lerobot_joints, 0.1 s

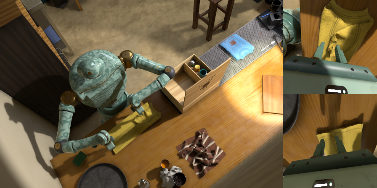R joints 86 48 -72 117 -141 123 114, 468 -202 59, 0 1 -100, -100 0 0, 35. L joints 104 33 -94 128 -125 105 152, 386 98 62, 0 0 -100, 100 0 0, 35. Torso joints 220. Base. Camera 1051 -73 1650, -43 15 -89, 58 80 -15
{"right_j1.pos": 86.1, "right_j2.pos": 47.6, "right_j3.pos": -72.4, "right_j4.pos": 116.7, "right_j5.pos": -140.8, "right_j6.pos": 122.5, "right_j7.pos": 114.1, "right_grip.pos": 32, "left_j1.pos": 104.3, "left_j2.pos": 32.7, "left_j3.pos": -94.2, "left_j4.pos": 127.8, "left_j5.pos": -124.9, "left_j6.pos": 105.1, "left_j7.pos": 152.0, "left_grip.pos": 32, "t1.pos": 219.7, "forward.pos": 0.0, "left.pos": 0.0, "turn_left.pos": 0.0}

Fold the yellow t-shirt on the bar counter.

{"right_j1.pos": 86.7, "right_j2.pos": 47.7, "right_j3.pos": -72.1, "right_j4.pos": 116.5, "right_j5.pos": -140.2, "right_j6.pos": 123.0, "right_j7.pos": 113.6, "right_grip.pos": 32, "left_j1.pos": 104.6, "left_j2.pos": 33.0, "left_j3.pos": -93.4, "left_j4.pos": 128.1, "left_j5.pos": -124.2, "left_j6.pos": 105.3, "left_j7.pos": 151.9, "left_grip.pos": 32, "t1.pos": 219.7, "forward.pos": 0.1, "left.pos": -0.1, "turn_left.pos": 0.0}
